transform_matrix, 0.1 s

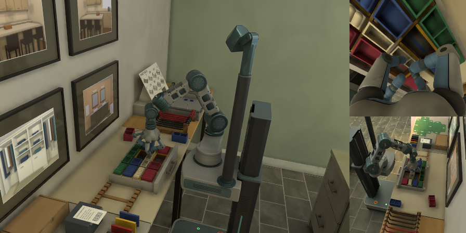R 393 -25 868, 0 -8 -100, 2 -100 8, 17, tips 0 -18 158, 21 0 125, 0 17 158, -21 0 124. Base. Camera -83 1344 1749, 22 -88 -41, -96 -28 7
matrix: 1.000 0.017 0.003 0.393 0.017 -0.997 -0.081 -0.025 0.001 0.081 -0.997 0.868; gripper: 0.017; thumb: 0.000 -0.018 0.158; index: 0.021 0.000 0.125; middle: 0.000 0.017 0.158; ring: -0.021 0.000 0.124
base: 0.000 0.000 0.000

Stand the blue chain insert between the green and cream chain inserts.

matrix: 1.000 0.021 0.002 0.394 0.022 -0.996 -0.081 -0.025 0.001 0.082 -0.997 0.869; gripper: 0.016; thumb: 0.000 -0.018 0.157; index: 0.021 0.000 0.124; middle: 0.000 0.018 0.158
